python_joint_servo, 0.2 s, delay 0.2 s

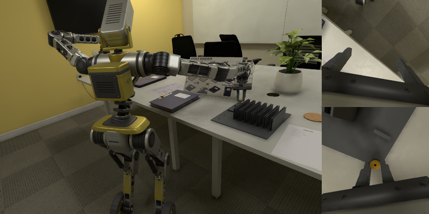R joints 51 63 -48 46 74 -82 -31, 430 -608 36, 0 0 -100, -15 99 0, 24. L joints -22 124 29 116 120 -80 38, 365 301 274, 0 0 -100, 0 100 0, 110. Torso joints 367. Base. Camera -817 -524 548, 85 33 -40, 31 -94 -10
right.servo_j([0.887, 1.100, -0.839, 0.798, 1.291, -1.436, -0.542])
right.gripper.move(0.024)
left.servo_j([-0.376, 2.159, 0.506, 2.030, 2.088, -1.389, 0.669])
left.gripper.move(0.110)
torso.move(0.367)
base.move(0.000, 0.000, 0.000)

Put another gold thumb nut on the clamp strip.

right.servo_j([0.918, 1.278, -0.838, 1.079, 1.368, -1.567, -0.491])
right.gripper.move(0.001)
left.servo_j([-0.377, 2.157, 0.504, 2.034, 2.084, -1.386, 0.671])
torso.move(0.369)
